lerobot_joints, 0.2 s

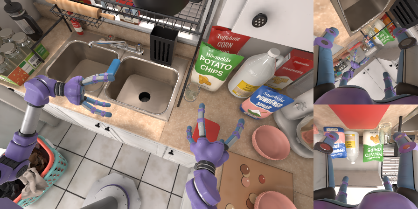R joints -7 60 126 30 -48 15, 653 -390 1105, 95 4 -32, 20 70 68, 195, tips 0 -110 179, 109 0 179, 0 109 179, -109 0 179. L joints 10 14 117 94 -87 -102, 600 93 1095, 48 -82 -31, 85 52 -7, 195, tips 0 110 179, 110 0 179, 0 -110 179, -110 0 179. Camera 372 -249 1714, 40 17 -90, 43 -90 2
{"right_j1.pos": -6.9, "right_j2.pos": 60.0, "right_j3.pos": 126.3, "right_j4.pos": 30.0, "right_j5.pos": -48.5, "right_j6.pos": 14.8, "right_grip.pos": 100, "right_thumb_x.pos": 0.0, "right_thumb_y.pos": -109.7, "right_thumb_z.pos": 178.9, "right_index_x.pos": 109.5, "right_index_y.pos": 0.0, "right_index_z.pos": 179.0, "right_middle_x.pos": 0.0, "right_middle_y.pos": 109.5, "right_middle_z.pos": 178.9, "right_ring_x.pos": -109.5, "right_ring_y.pos": 0.0, "right_ring_z.pos": 179.0, "left_j1.pos": 10.1, "left_j2.pos": 14.1, "left_j3.pos": 117.4, "left_j4.pos": 93.8, "left_j5.pos": -87.1, "left_j6.pos": -101.6, "left_grip.pos": 100, "left_thumb_x.pos": 0.0, "left_thumb_y.pos": 109.7, "left_thumb_z.pos": 178.8, "left_index_x.pos": 109.8, "left_index_y.pos": 0.0, "left_index_z.pos": 178.8, "left_middle_x.pos": 0.0, "left_middle_y.pos": -109.8, "left_middle_z.pos": 178.8, "left_ring_x.pos": -109.8, "left_ring_y.pos": 0.0, "left_ring_z.pos": 178.8}

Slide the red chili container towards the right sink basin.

{"right_j1.pos": -3.1, "right_j2.pos": 59.0, "right_j3.pos": 126.7, "right_j4.pos": 41.7, "right_j5.pos": -59.8, "right_j6.pos": 10.8, "right_grip.pos": 100, "right_thumb_x.pos": 0.0, "right_thumb_y.pos": -109.6, "right_thumb_z.pos": 178.9, "right_index_x.pos": 109.3, "right_index_y.pos": 0.0, "right_index_z.pos": 179.0, "right_middle_x.pos": 0.0, "right_middle_y.pos": 109.3, "right_middle_z.pos": 179.0, "right_ring_x.pos": -109.3, "right_ring_y.pos": 0.0, "right_ring_z.pos": 179.0, "left_j1.pos": 17.2, "left_j2.pos": 7.3, "left_j3.pos": 108.2, "left_j4.pos": 99.4, "left_j5.pos": -100.0, "left_j6.pos": -97.3, "left_grip.pos": 100, "left_thumb_x.pos": 0.0, "left_thumb_y.pos": 109.8, "left_thumb_z.pos": 178.8, "left_index_x.pos": 109.9, "left_index_y.pos": 0.0, "left_index_z.pos": 178.8, "left_middle_x.pos": 0.0, "left_middle_y.pos": -109.9, "left_middle_z.pos": 178.8, "left_ring_x.pos": -109.9, "left_ring_y.pos": 0.0, "left_ring_z.pos": 178.8}
